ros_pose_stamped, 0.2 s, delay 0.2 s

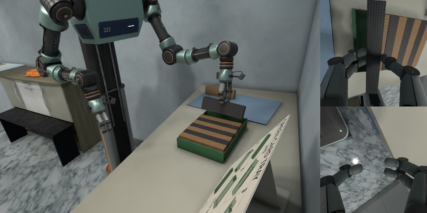R 261 -266 106, 30 -6 -95, 91 -27 30, 40, tips 0 -29 130, 12 28 131, -12 28 131. L 558 200 139, 9 -25 -96, 12 -96 26, 26, tips 0 22 145, 12 -21 146, -12 -21 146. Base. Camera 953 -610 547, -64 63 -43, 73 68 -9
right_pose: {position: {x: 0.2610, y: -0.2657, z: 0.1060}, orientation: {x: 0.790, y: 0.593, z: 0.104, w: 0.113}}
right_gripper: {position: 0.0397}
right_thumb: {thumb_x: 0.0000, thumb_y: -0.0291, thumb_z: 0.1296}
right_index: {index_x: 0.0115, index_y: 0.0278, index_z: 0.1309}
right_middle: {middle_x: -0.0115, middle_y: 0.0276, middle_z: 0.1307}
left_pose: {position: {x: 0.5584, y: 0.1997, z: 0.1389}, orientation: {x: 0.989, y: 0.067, z: 0.039, w: 0.128}}
left_gripper: {position: 0.0259}
left_thumb: {thumb_x: 0.0000, thumb_y: 0.0217, thumb_z: 0.1448}
left_index: {index_x: 0.0115, index_y: -0.0213, index_z: 0.1462}
left_middle: {middle_x: -0.0115, middle_y: -0.0212, middle_z: 0.1463}
base: {forward: 0.0000, left: 0.0000, turn_left: 0.000}

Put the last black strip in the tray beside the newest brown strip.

right_pose: {position: {x: 0.2610, y: -0.2655, z: 0.1061}, orientation: {x: 0.790, y: 0.593, z: 0.104, w: 0.114}}
right_gripper: {position: 0.0393}
right_thumb: {thumb_x: 0.0000, thumb_y: -0.0289, thumb_z: 0.1299}
right_index: {index_x: 0.0115, index_y: 0.0280, index_z: 0.1308}
right_middle: {middle_x: -0.0115, middle_y: 0.0274, middle_z: 0.1303}
left_pose: {position: {x: 0.5599, y: 0.2011, z: 0.1272}, orientation: {x: 0.989, y: 0.067, z: 0.040, w: 0.127}}
left_gripper: {position: 0.0115}
left_thumb: {thumb_x: 0.0000, thumb_y: 0.0143, thumb_z: 0.1421}
left_index: {index_x: 0.0115, index_y: -0.0148, index_z: 0.1444}
left_middle: {middle_x: -0.0115, middle_y: -0.0148, middle_z: 0.1445}
base: {forward: 0.0000, left: 0.0001, turn_left: 0.000}
